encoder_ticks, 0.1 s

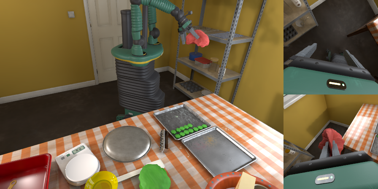R joints -37 -12 -13 123 -44 29 55, 513 -86 1180, 75 0 -66, 0 -100 0, 11. L joints -4 -16 -8 135 -1 44 -3, 373 225 1059, 29 -1 -96, 0 -100 1, 110. Torso joints 622. Base. Camera 635 -1547 1484, -32 80 -51, 93 38 0
1627,1915,1900,3446,1549,2377,2671,11,2006,1862,1962,3585,2032,2551,2014,110,622,0,0,2048

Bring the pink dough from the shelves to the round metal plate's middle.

1629,1908,1903,3450,1544,2378,2675,8,2007,1858,1963,3588,2030,2551,2015,110,622,11,-45,1996
